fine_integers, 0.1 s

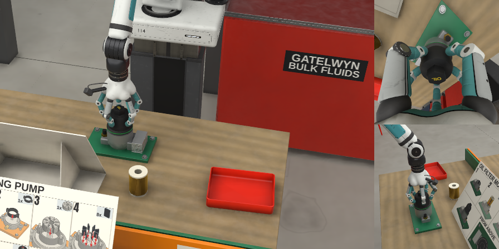R 512 -48 123, 0 0 -100, -94 34 0, 68, tips 0 -43 146, 40 -12 146, 24 34 146, -24 34 146, -40 -13 146. Base. Camera 2081 372 1304, -80 -10 -60, -16 99 4
51184,-4793,12338,17990,-25730,53,6813,0,-4260,14587,4011,-1219,14623,2430,3390,14627,-2429,3413,14614,-4022,-1309,14623,0,0,0

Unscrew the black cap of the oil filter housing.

51180,-4787,12314,16146,-26907,40,7636,0,-4705,14590,4459,-1418,14617,2779,3790,14624,-2780,3764,14617,-4473,-1459,14626,-5,-13,-1
